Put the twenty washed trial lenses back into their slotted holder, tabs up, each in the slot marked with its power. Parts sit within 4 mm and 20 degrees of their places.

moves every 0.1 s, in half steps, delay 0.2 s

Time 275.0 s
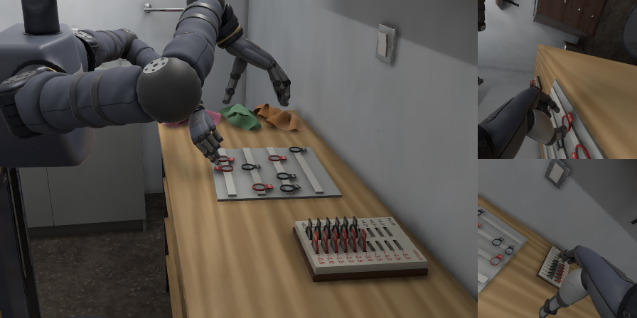C525 R513585517500600500599500512096t515488623i521606624m504606625r487607622l472604602e479559436 L490651591559580497502502600017t515475624i515431626m506457574r490460566l478461560e412588671

L492528500500502466500
L492526500499504467500
L494522500499504479500
L497516500500502492500t500497500i500504500
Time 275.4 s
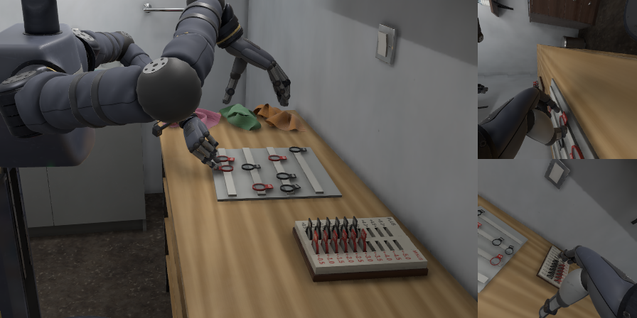C525 R513585517500600500599500512096t515488623i521606624m504606625r487607622l472604602e479559436 L489656591575566496504502600017t515476624i515431626m506457574r490460566l478461560e407592671

L501508499t500494500i500507500
L501504499501500501500
L500500500t500497499i500504499
Lt501493498i501508497m500500498r500500498l500500498
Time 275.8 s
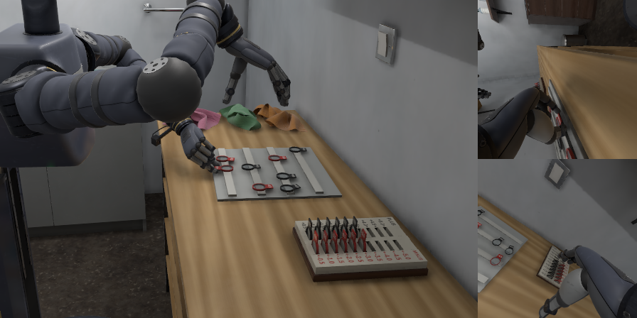C525 R513585517500600500599500512096t515488623i521606624m504606625r487607622l472604602e479559436 L489658590577564495505501600010t515471625i515436626m506457574r490460566l478461560e406594671

Lt501492498i501508497m500500497r500500497l501500497
L500500500499500501500i501507498m500500497r500500497
L500492500500500503500m500500497r500500497l501499497
L503484500501498504500i501506499m500500497r500500497
